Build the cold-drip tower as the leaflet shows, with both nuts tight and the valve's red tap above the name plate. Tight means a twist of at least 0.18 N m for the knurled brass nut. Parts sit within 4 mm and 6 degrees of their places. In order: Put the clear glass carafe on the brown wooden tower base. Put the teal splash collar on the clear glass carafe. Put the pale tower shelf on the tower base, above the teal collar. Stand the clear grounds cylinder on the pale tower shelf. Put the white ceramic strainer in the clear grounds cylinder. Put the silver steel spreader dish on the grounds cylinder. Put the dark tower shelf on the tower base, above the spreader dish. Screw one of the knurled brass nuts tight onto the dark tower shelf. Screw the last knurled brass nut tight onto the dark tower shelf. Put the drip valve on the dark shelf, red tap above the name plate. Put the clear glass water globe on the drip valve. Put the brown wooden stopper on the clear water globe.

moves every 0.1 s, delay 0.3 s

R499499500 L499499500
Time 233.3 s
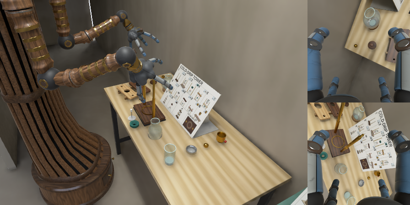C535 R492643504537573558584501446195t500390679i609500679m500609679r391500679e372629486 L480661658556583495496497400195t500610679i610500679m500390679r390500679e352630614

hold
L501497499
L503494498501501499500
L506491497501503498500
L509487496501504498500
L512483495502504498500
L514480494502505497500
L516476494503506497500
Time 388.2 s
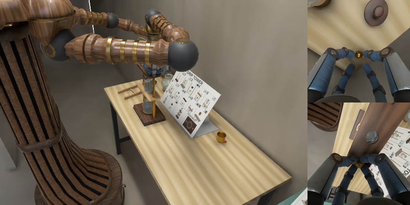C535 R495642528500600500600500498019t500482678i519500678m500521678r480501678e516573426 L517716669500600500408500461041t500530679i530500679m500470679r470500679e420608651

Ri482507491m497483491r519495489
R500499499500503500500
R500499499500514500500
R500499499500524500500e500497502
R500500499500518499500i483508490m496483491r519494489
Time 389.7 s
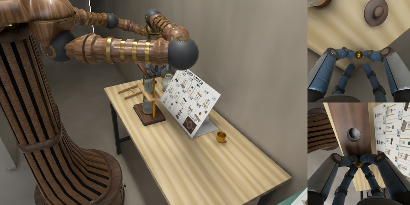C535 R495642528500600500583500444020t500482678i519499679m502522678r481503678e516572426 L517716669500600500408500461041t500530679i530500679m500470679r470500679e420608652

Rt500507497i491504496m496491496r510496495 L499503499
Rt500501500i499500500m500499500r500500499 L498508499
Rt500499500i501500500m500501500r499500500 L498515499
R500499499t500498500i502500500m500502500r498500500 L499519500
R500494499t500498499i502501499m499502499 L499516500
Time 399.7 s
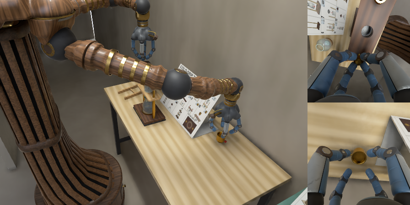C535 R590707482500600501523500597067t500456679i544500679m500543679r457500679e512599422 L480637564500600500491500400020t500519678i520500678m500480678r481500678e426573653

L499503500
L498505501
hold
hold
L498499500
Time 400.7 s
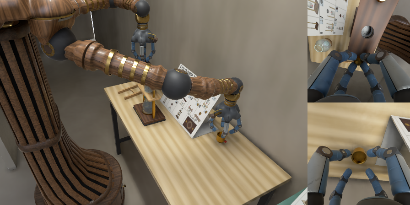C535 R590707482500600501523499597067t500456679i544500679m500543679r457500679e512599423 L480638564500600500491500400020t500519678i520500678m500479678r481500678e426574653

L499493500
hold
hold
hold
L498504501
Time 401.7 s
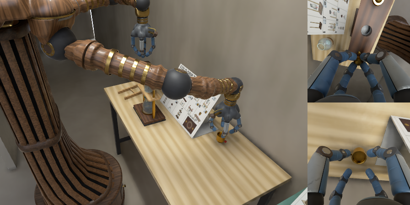C535 R590707482500600501523499597067t500456679i544500679m500543679r457500679e512599422 L480632564500600500491500400020t500519678i520500678m500480678r481500678e426570653

L499505499
L499502499
L499503500
L499504500
L498504500
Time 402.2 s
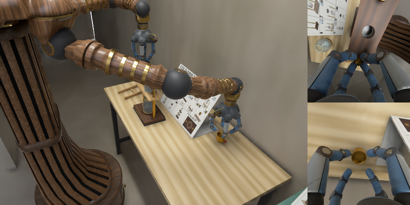C535 R590707482500600501523499597067t500456679i544500679m500543679r457500679e512599422 L480639564500600500491500400020t500519678i520500678m500479678r481500678e426575653

hold
hold
L498499500e502497498
L498494500
L499485500
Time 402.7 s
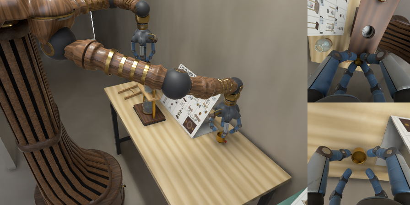C535 R590707482500600501523499597067t500456679i544500679m500543679r457500679e512599423 L480639564500600500491500400019t500518678i520499678m500479678r481500678e426575653

L499476501
L498479500
L498486500
hold
L499498501
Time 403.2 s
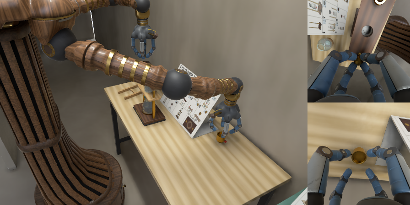C535 R590707482500600501523499597067t500456679i544500679m500543679r457500679e512599422 L480632564501600500491500400020t500519678i520500678m500479678r481500678e426571653

hold
hold
L498503500
L498508500
L499515499
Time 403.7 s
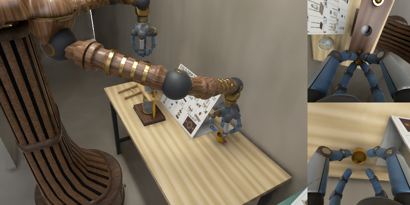C535 R590707482500600501523499597067t500456679i544500679m500543679r457500679e512599422 L480630564500600500491500400020t500519678i520500678m500479678r481500678e426569653

L499518499e502510499
L499516499e501506500
L498511500e501505499
L498505500e501504499
L499501500e501505499
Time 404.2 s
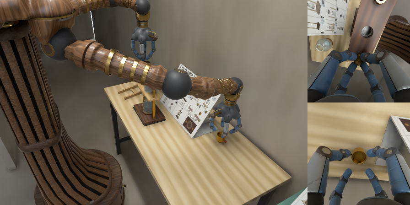C535 R590707482500600501523499597067t500456679i544500679m500543679r457500679e512599422 L480637564500600500491500400020t500519678i520500678m500479678r481500678e427573653

L499503500e501506499
L499504501e500504500
hold
hold
hold
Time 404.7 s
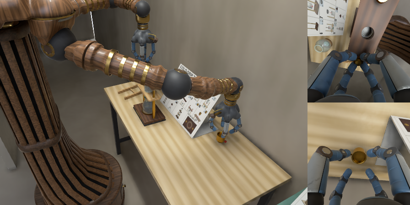C535 R590707482500600501523499597067t500456679i544500679m500543679r457500679e512599422 L480639564500600500491500400020t500519678i520500678m500479678r481500678e427574653

L498499501
L498493501
L498484501
L498476500
L498479499
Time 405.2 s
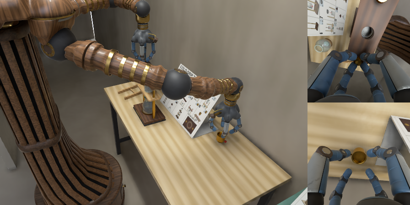C535 R590707482500600501523499597067t500456679i544500679m500543679r457500679e512599422 L480639564500600500491500400020t500519678i520500678m500480678r481500678e427574653

L499486500
L499493501
hold
hold
hold
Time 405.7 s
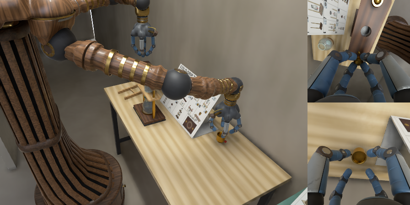C535 R590707482500600501523499597067t500456679i544500679m500543679r457500679e512599422 L480630564500600500491500400020t500519678i520500678m500480678r481500678e427569653

L498504500
L498509501
L498515502e499508501
L498518503e499510501
L498516502500500500500e500508500
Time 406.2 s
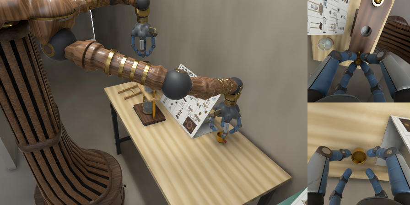C535 R590707482500600501523499597067t500456679i544500679m500543679r457500679e512599422 L480631564500600500491500400020t500519678i520500678m500480678r481500678e427570653

L498511500e500507500
L499505499
L499502499
L498503500
L498504501
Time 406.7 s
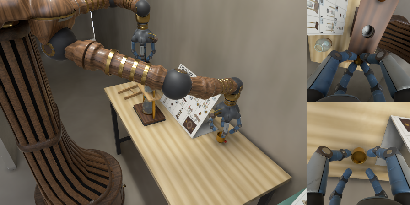C535 R590707482500600501523499597067t500456679i544500679m500543679r457500679e512599422 L480639564500600500491500400020t500519678i520500678m500480678r481500678e426573653

L498504501
hold
hold
L498499501
L498493501
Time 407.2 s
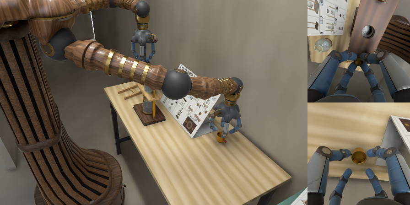C535 R590707482500600501523499597067t500456679i544500679m500543679r457500679e512599422 L480639564500600500491500400019t500519678i520500678m500480678r481500678e426574653

L498484501
L498477500
L498479499
L498486500
L499493501
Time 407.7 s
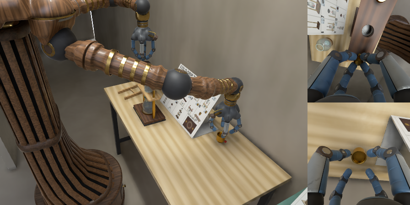C535 R590707482500600501523500597067t500456679i544500679m500543679r457500679e512599422 L480635565500600500491500400020t500519678i520500678m500480678r481500678e426572653

hold
hold
hold
L498504499
L498509499
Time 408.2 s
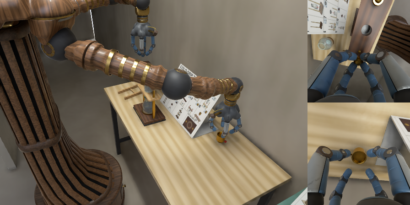C535 R590707482500600501523499597067t500456679i544500679m500543679r457500679e512599422 L480630564500600500491500400020t500519678i520500678m500480678r481500678e426569653

L498515499e502507498
L498518499
L498515499
L498510499
L499505499
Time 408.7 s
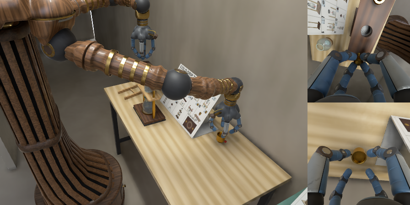C535 R590707482500600501523499597067t500456679i544500679m500543679r457500679e512599422 L480635564500600500491500400020t500519678i520500678m500480678r481500678e427571653

L499502499
L499502500
L498503501
hold
hold
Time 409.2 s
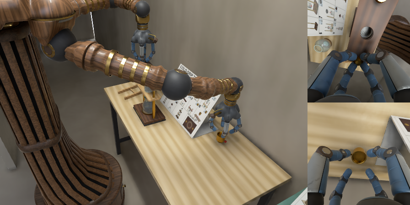C535 R590707482500600501523499597067t500456679i544500679m500543679r457500679e512599422 L480639563500600500491500400020t500519678i520500678m500480678r481500678e427574653

hold
L498500500
L498500500500503500500
L498500500500520500500
L498500500500539500500e501503499
L498500500500546500500
